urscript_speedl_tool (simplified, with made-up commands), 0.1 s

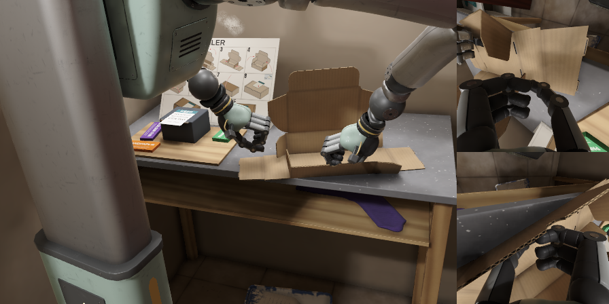R 235 575 1003, -36 86 36, -86 -46 24, 0, tips 0 0 145, 23 11 109, 0 11 108, -23 11 108. L 35 534 1079, 56 83 6, -81 53 24, 0, tips 0 0 145, 23 -11 108, 0 -12 108, -23 -11 108. Base. Camera 594, -4 45 89, 100 9 0

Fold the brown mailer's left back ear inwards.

right: speedl(in_tool([0.000, 0.000, 0.000, 0.00, 0.00, 0.00]), a=5)
right: rq_move(251)
right: set_thumb([0.000, 0.000, 0.000])
right: set_index([0.000, 0.000, 0.000])
right: set_middle([0.000, 0.000, 0.000])
right: set_ring([0.000, 0.000, 0.000])
left: speedl(in_tool([0.008, 0.061, 0.069, -0.03, -0.01, -0.02]), a=5)
left: rq_move(254)
left: set_thumb([0.000, 0.000, 0.000])
left: set_index([0.000, 0.000, 0.000])
left: set_middle([0.000, 0.000, 0.000])
left: set_ring([0.000, 0.000, 0.000])
set_base([0.000, 0.000, 0.00])
